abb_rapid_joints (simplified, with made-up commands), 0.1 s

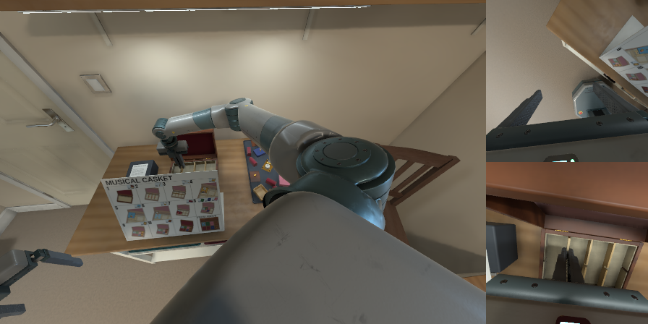R joints 66 31 -85 70 -107 76 -95, 696 -247 60, 0 0 -100, -70 -71 0, 4. L joints 115 -24 147 115 85 40 102, 529 288 190, 0 0 -100, 0 -100 0, 128. Torso joints 851. Base. Head -50 52. Camera 106 -59 768, 39 -47 -79, -77 -64 0
T_ROB_R: MoveAbsJ [66.1,30.9,-85.3,70.0,-107.2,75.7,-94.7], v10, fine, tool0;
T_ROB_R: g_MoveTo 3.9;
T_ROB_L: MoveAbsJ [114.6,-23.6,146.8,115.2,84.9,39.9,102.5], v10, fine, tool0;
T_ROB_L: g_MoveTo 128.0;
Set_torso [850.6];
Set_base [0.0,0.0,0.0];
Set_head [-49.9,52.0];

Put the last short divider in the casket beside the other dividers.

T_ROB_R: MoveAbsJ [65.9,30.9,-85.4,69.9,-107.3,75.5,-94.8], v10, fine, tool0;
T_ROB_R: g_MoveTo 0.0;
Set_base [0.0,-0.3,0.0];
